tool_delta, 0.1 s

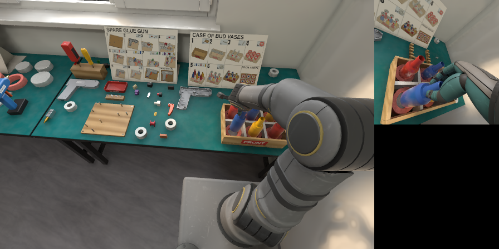R 232 568 427, 0 100 0, 72 0 69, 15, tips 13 24 104, 19 49 105, 3 54 106. Base. Head 4 57. Camera 770, 0 84 54, 100 0 0

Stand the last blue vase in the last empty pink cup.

R500500523500500501485t500515495i499493498m501492497 B500500500
